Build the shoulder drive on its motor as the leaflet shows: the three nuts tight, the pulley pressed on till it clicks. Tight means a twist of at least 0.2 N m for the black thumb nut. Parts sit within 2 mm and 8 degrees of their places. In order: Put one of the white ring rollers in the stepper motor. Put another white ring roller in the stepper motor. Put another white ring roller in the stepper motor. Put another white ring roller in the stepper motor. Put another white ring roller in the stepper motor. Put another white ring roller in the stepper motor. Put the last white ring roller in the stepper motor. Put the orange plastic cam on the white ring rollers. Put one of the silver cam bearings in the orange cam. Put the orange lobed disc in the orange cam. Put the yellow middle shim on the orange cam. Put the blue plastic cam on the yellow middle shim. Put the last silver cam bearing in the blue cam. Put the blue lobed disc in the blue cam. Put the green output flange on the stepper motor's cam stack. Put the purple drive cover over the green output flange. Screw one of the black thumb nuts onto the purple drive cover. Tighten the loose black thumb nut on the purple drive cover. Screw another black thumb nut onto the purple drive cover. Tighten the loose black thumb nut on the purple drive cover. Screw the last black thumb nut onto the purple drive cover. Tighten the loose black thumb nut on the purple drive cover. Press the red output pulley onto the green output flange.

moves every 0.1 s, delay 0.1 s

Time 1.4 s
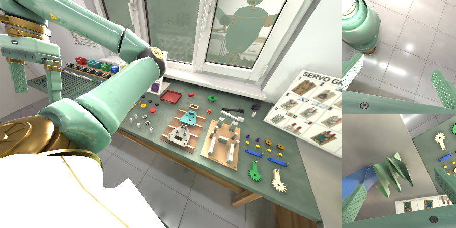C545 R639541247501600500427500568110e615514184 L413541304484581444403496522110e479540342 E543544

L511456442477470513500e444530512
L526452447477467513500e438528507
L541452456479465513500e434526502
L555457470482464513500e432520496
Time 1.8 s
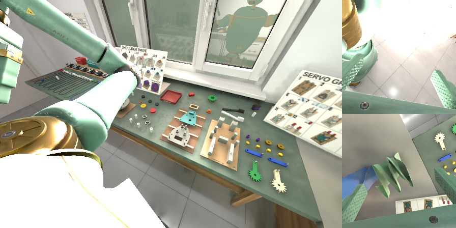C545 R639541247501600500427500568110e615514184 L418525283499559419403480486110e460549345 E543544

L566464484485462513500e432512490
L572475498488461514500e434504484
L572488511493461515500e437496480
L567502522496463519500e441487476
